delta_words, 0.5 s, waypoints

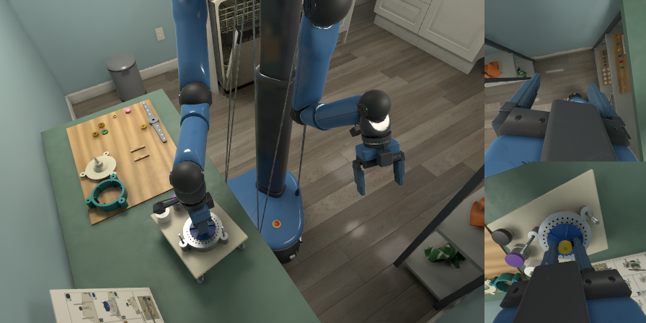R -148 784 414, 0 100 0, 45 0 -89, 32. L 344 693 473, 22 88 -42, -97 15 -19, 94. Base. Camera 930, -3 78 63, 100 4 0

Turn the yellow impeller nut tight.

R right 0 ccw 30 close 21 L right 0 B500500500
